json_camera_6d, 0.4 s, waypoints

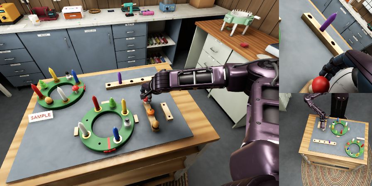R 34 24 633, 0 69 72, -41 -66 63, 29, tips 13 17 105, 20 58 106, 5 59 106, -8 33 56, -18 32 50. Base. Head -20 46. Camera 1401, 0 -69 -72
{"arm": {"position": [0.034, 0.024, 0.633], "rotation": [-0.913, 0.298, -0.278, -0.407, -0.659, 0.632], "gripper": 0.029, "thumb": [0.013, 0.017, 0.105], "index": [0.020, 0.058, 0.106], "middle": [0.005, 0.059, 0.106], "ring": [-0.008, 0.033, 0.056], "little": [-0.018, 0.032, 0.050]}, "base": [0.000, 0.000, 0.000], "head": [-0.341, 0.803]}

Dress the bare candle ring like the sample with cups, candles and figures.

{"arm": {"position": [0.033, 0.021, 0.630], "rotation": [-0.913, 0.298, -0.278, -0.407, -0.659, 0.632], "gripper": 0.011, "thumb": [0.015, 0.044, 0.096], "index": [0.018, 0.046, 0.102], "middle": [0.005, 0.047, 0.100], "ring": [-0.008, 0.033, 0.052], "little": [-0.017, 0.032, 0.048]}, "base": [0.000, 0.000, 0.000], "head": [-0.340, 0.803]}
